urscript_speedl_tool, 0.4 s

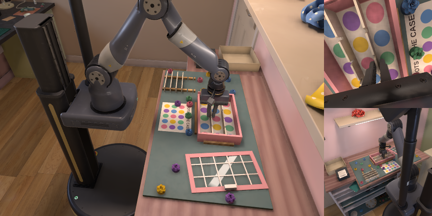R 218 691 748, 0 100 1, -99 0 11, 12. Base. Camera 734, 0 66 75, 100 0 0

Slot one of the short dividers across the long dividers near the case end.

speedl(in_tool([-0.002, -0.002, -0.032, 0.00, 0.00, 0.00]), a=5)
rq_move(218)
set_base([0.000, 0.000, 0.000])
